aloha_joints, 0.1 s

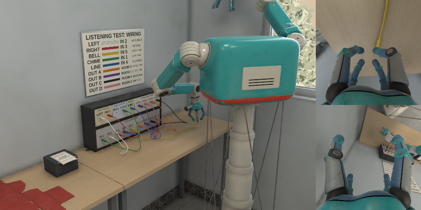R joints 136 27 -88 27 124 -115 -63, 481 -90 1517, 14 10 -98, -17 98 7, 126, tips 0 -73 123, 72 0 123, 0 72 123, -72 0 123. L joints 44 26 -66 88 50 -73 -44, 416 85 835, 7 -16 -98, 32 94 -13, 32, tips 0 22 123, 22 0 123, 0 -23 123, -23 0 123. Torso joints 578. Base. Camera -1316 776 1485, 93 -23 -29, -24 -97 -1
[0.763, 0.455, -1.149, 1.528, 0.878, -1.272, -0.760, 0.25, 0.000, 0.022, 0.123, 0.022, 0.000, 0.123, 0.000, -0.023, 0.123, -0.023, 0.000, 0.123, 2.367, 0.465, -1.529, 0.470, 2.160, -2.006, -1.091, 1.00, 0.000, -0.073, 0.123, 0.072, 0.000, 0.123, 0.000, 0.072, 0.123, -0.072, 0.000, 0.123, 0.578, 0.000, 0.000, 0.000]

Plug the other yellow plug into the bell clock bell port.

[0.769, 0.437, -1.156, 1.418, 0.901, -1.206, -0.868, 0.25, 0.000, 0.023, 0.123, 0.022, 0.000, 0.123, 0.000, -0.022, 0.123, -0.022, 0.000, 0.123, 2.367, 0.466, -1.529, 0.472, 2.160, -2.006, -1.091, 1.00, 0.000, -0.073, 0.123, 0.072, 0.000, 0.123, 0.000, 0.072, 0.123, -0.072, 0.000, 0.123, 0.578, 0.000, 0.000, 0.000]
